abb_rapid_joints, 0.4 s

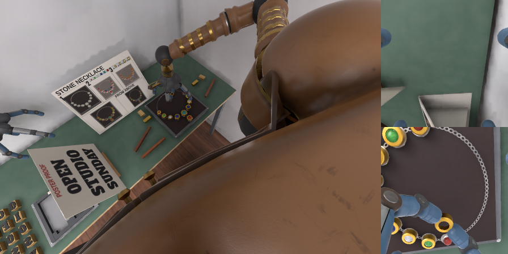R joints 56 88 -116 116 76 -67 112, 572 -273 80, 0 0 -100, 65 -76 0, 19, tips 0 -19 162, 116 0 177, 0 19 162, -115 0 177. L joints 60 72 -84 84 82 -88 -111, 737 418 167, 2 -20 -98, 68 72 -13, 190, tips 0 105 179, 105 0 179, 0 -105 179, -105 0 179. Torso joints 448. Base. Camera 84 -35 808, 31 -25 -92, -61 -79 0
T_ROB_R: MoveAbsJ [56.1,88.1,-116.2,115.8,76.1,-67.4,112.0], vmax, fine, tool0;
T_ROB_R: g_MoveTo 18.6;
T_ROB_R: Set_thumb [0.0,-19.0,161.6];
T_ROB_R: Set_index [115.9,0.1,177.1];
T_ROB_R: Set_middle [0.2,19.2,161.6];
T_ROB_R: Set_ring [-115.3,0.2,176.6];
T_ROB_L: MoveAbsJ [60.3,72.2,-83.9,83.7,82.0,-88.0,-111.0], vmax, fine, tool0;
T_ROB_L: g_MoveTo 190.3;
T_ROB_L: Set_thumb [0.0,105.0,179.0];
T_ROB_L: Set_index [104.9,0.0,178.8];
T_ROB_L: Set_middle [0.0,-104.9,178.8];
T_ROB_L: Set_ring [-104.9,0.0,178.8];
Set_torso [447.6];
Set_base [0.0,0.0,0.0];

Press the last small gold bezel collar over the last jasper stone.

T_ROB_R: MoveAbsJ [63.2,87.8,-118.7,112.4,75.8,-64.5,107.3], vmax, fine, tool0;
T_ROB_R: g_MoveTo 3.7;
T_ROB_R: Set_thumb [0.0,-12.1,156.6];
T_ROB_R: Set_index [115.8,0.1,177.2];
T_ROB_R: Set_middle [0.2,7.8,154.1];
T_ROB_R: Set_ring [-115.4,0.2,176.6];
T_ROB_L: MoveAbsJ [60.3,72.1,-84.0,83.5,81.9,-87.9,-111.1], vmax, fine, tool0;
T_ROB_L: g_MoveTo 190.1;
T_ROB_L: Set_thumb [0.0,105.1,179.0];
T_ROB_L: Set_index [104.8,0.0,179.3];
T_ROB_L: Set_middle [0.0,-104.8,179.3];
T_ROB_L: Set_ring [-104.8,0.0,179.3];
Set_torso [449.8];
Set_base [0.0,0.2,0.0];
